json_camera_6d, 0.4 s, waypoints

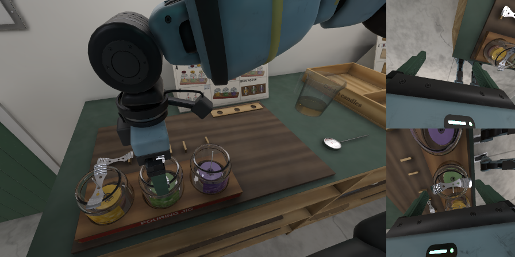R -70 67 323, 0 74 68, 27 65 -71, 108. L -367 92 214, -1 74 67, 96 -18 20, 108. Base. Head -16 42. Camera 405, 0 -74 -68
{"right": {"position": [-0.070, 0.067, 0.323], "rotation": [0.962, -0.183, 0.205, 0.274, 0.652, -0.707], "gripper": 0.108}, "left": {"position": [-0.367, 0.092, 0.214], "rotation": [-0.270, -0.648, 0.712, 0.963, -0.178, 0.204], "gripper": 0.108}, "base": [0.000, 0.000, 0.000], "head": [-0.279, 0.742]}

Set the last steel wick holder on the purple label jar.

{"right": {"position": [-0.103, 0.034, 0.318], "rotation": [0.824, -0.380, 0.420, 0.567, 0.559, -0.605], "gripper": 0.108}, "left": {"position": [-0.366, 0.092, 0.214], "rotation": [-0.270, -0.648, 0.712, 0.963, -0.177, 0.204], "gripper": 0.108}, "base": [0.000, 0.000, 0.000], "head": [-0.276, 0.740]}
